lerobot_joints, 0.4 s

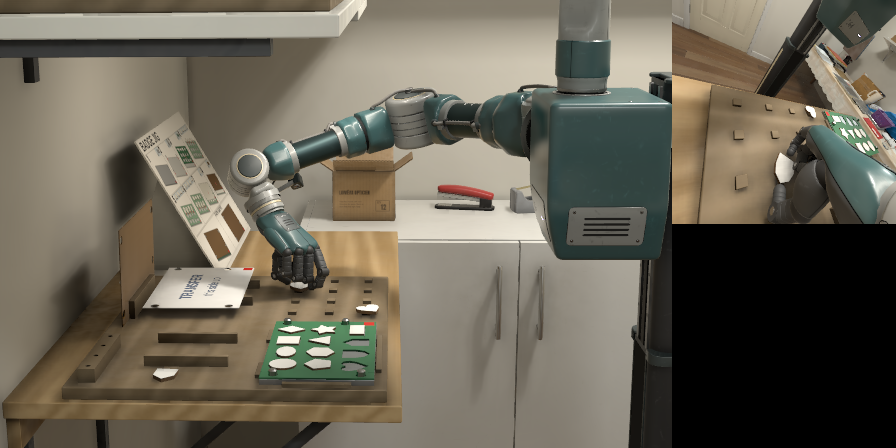R joints 85 55 -101 77 122 -94 -122, 477 -287 22, 0 -1 -100, -78 63 -1, 27, tips 16 18 107, 16 76 108, 7 44 74, -10 40 66, -21 39 59. Torso joints 712. Base. Camera 332 1579 571, 4 -97 -23, -100 -4 -1
{"j1.pos": 85.4, "j2.pos": 55.1, "j3.pos": -101.0, "j4.pos": 76.9, "j5.pos": 122.0, "j6.pos": -94.2, "j7.pos": -122.1, "grip.pos": 28, "thumb_x.pos": 15.7, "thumb_y.pos": 17.6, "thumb_z.pos": 106.8, "index_x.pos": 16.2, "index_y.pos": 75.8, "index_z.pos": 107.7, "middle_x.pos": 6.5, "middle_y.pos": 43.9, "middle_z.pos": 74.1, "ring_x.pos": -10.0, "ring_y.pos": 40.4, "ring_z.pos": 66.1, "little_x.pos": -21.0, "little_y.pos": 39.3, "little_z.pos": 59.2, "t1.pos": 712.4, "forward.pos": 0.0, "left.pos": 0.0, "turn_left.pos": 0.0}

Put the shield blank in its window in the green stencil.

{"j1.pos": 85.4, "j2.pos": 55.2, "j3.pos": -100.9, "j4.pos": 76.9, "j5.pos": 122.0, "j6.pos": -94.2, "j7.pos": -122.1, "grip.pos": 21, "thumb_x.pos": 16.7, "thumb_y.pos": 22.6, "thumb_z.pos": 106.8, "index_x.pos": 17.2, "index_y.pos": 70.0, "index_z.pos": 107.7, "middle_x.pos": 6.5, "middle_y.pos": 44.0, "middle_z.pos": 73.3, "ring_x.pos": -10.0, "ring_y.pos": 40.5, "ring_z.pos": 65.5, "little_x.pos": -20.7, "little_y.pos": 39.4, "little_z.pos": 59.2, "t1.pos": 712.4, "forward.pos": 0.0, "left.pos": 0.0, "turn_left.pos": 0.0}
